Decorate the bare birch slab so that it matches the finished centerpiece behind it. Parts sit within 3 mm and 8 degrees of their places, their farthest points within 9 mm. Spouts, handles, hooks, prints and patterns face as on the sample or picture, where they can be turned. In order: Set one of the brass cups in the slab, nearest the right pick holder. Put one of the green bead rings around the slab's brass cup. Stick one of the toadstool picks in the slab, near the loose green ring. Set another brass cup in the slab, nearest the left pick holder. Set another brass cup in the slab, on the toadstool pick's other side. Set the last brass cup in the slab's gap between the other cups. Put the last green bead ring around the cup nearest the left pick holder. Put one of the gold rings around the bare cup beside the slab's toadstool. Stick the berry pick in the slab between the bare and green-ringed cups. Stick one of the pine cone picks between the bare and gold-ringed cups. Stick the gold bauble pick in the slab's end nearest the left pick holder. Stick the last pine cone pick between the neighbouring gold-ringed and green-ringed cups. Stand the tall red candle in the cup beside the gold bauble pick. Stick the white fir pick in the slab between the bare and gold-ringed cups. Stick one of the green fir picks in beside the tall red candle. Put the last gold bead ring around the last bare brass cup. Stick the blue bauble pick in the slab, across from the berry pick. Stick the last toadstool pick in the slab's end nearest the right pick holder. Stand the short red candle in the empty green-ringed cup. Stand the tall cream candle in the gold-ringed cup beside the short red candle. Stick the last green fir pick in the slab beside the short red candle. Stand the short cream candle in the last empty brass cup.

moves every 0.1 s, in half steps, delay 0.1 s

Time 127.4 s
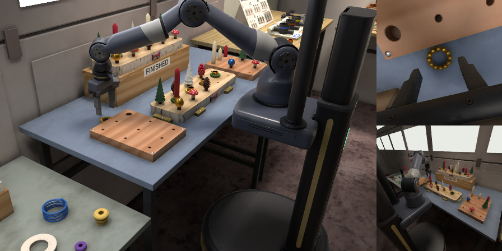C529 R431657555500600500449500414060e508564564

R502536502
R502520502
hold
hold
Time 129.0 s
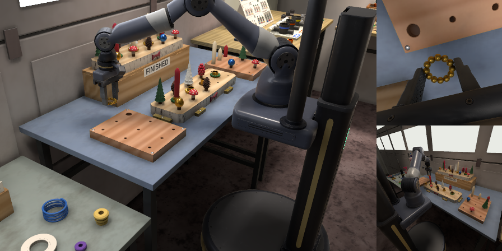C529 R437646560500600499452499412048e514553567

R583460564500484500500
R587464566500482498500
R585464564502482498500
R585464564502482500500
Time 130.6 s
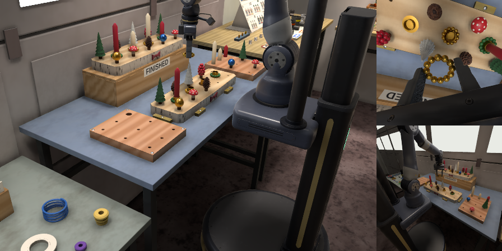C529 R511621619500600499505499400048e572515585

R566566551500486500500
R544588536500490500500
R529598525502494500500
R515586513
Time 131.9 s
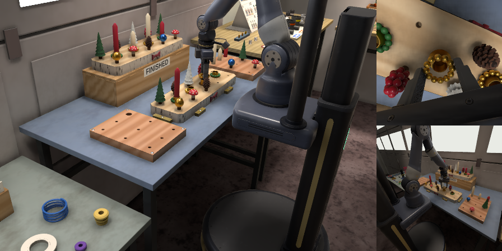C529 R524648630500600500514500401048e561521599

R498510500
R500512498
R502514498
R502514500
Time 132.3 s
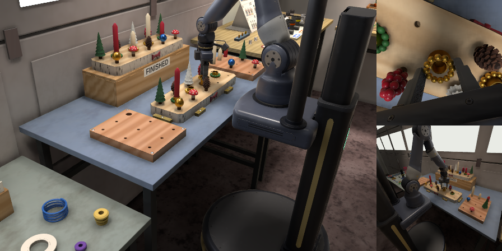C529 R524651630500600500515500401048e559521600

R500516500
R500518500
R500516500
R502514500
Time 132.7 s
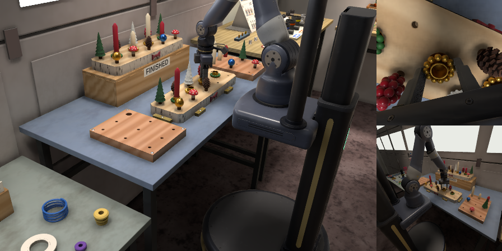C529 R524655630500600500514500401048e556524602

R502510500
hold
hold
R500500500500500500512
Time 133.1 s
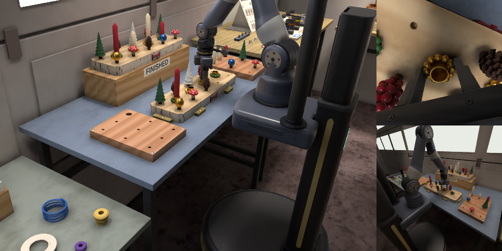C529 R524656630500600500514500401048e556524603

hold
hold
hold
R502486500
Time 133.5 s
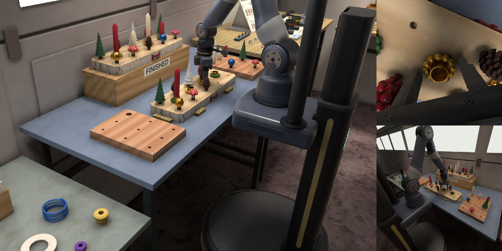C529 R524656630500600500514500401060e555524603

R502460500
R506432506
R509412514500504500500
R519418529500510500500
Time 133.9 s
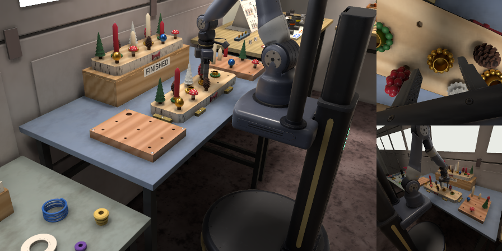C529 R525643631500600500513500401060e564519596

R532442548500516500500
R543472566500522500490
R550496582500526498500
R556510591500528498500
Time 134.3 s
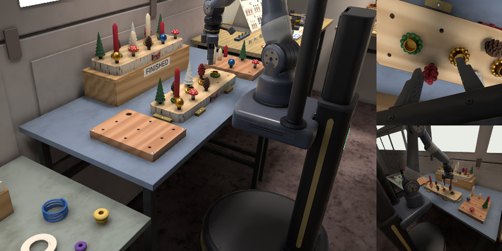C529 R533635645500600500498500400050e571518598

R558512593500530500500
R558512593502532500500
R558512593502530500500
R558514593500530498500
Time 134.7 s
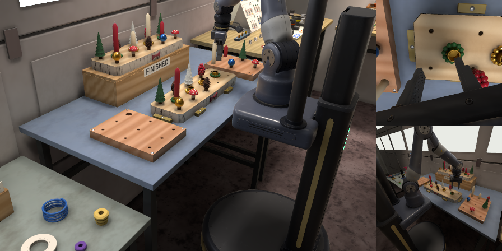C529 R545638665499600500475499403050e572522610

R558518593500530498500
R556522589502528500500
R554526583502528500500
R543536568502524500500
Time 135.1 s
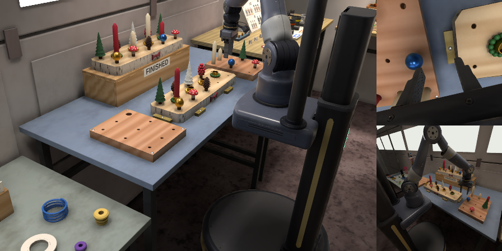C529 R556642683499600499457499410050e574527621

R526548543502514498500
R513550521502506498500
R504544506
R502528500
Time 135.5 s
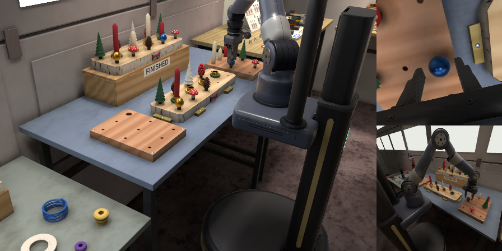C529 R561653691500600500449500414050e575535633

R500512498500500500500
hold
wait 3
R500500498
R498500496
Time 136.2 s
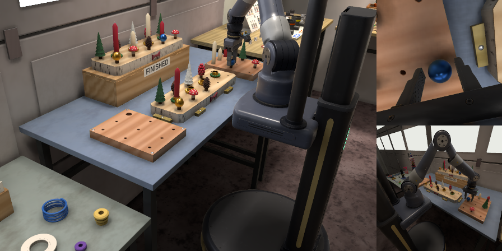C529 R561655691500600500449500414050e575536634

hold
hold
hold
R500498498500500500496
hold
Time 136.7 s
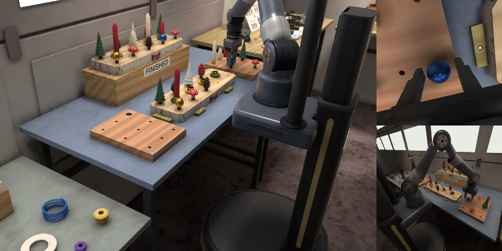C529 R560655691500600500449500414046e575536633

R500500500500500500496
R502500500
R502500498500500500496
R500498498
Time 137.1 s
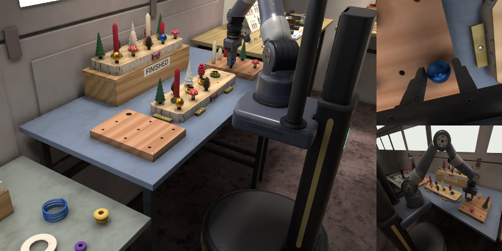C529 R561655691500600500449500414038e575536634

R500498500500500500496
hold
R500500498500500500496
hold
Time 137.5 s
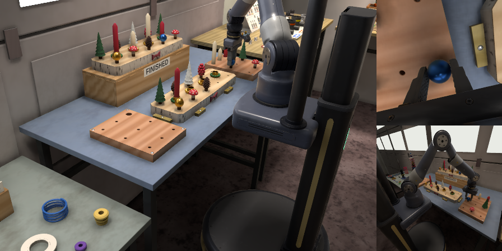C529 R560655691500600500449500414035e575536634

R500500498500500500496
hold
R502488498
R502470498
R498454492
